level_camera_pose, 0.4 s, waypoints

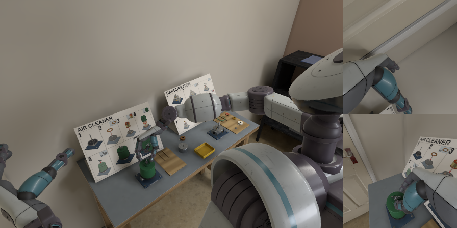R -132 790 734, -1 82 -57, -100 2 4, 15, tips 22 37 153, 22 91 155, 8 55 93. L -316 351 343, -5 -6 100, 99 11 6, 119, tips 21 13 152, 30 -130 154, 6 -130 154. Base. Camera 914, -1 58 82, 100 1 0
R467697433499582443400502504015t500500500i500500500m500500500 L421588336495494600599511506119t500500500i500500500m500500500 B500500500

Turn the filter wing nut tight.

R467698434501577436400500498005t500505499i500490499
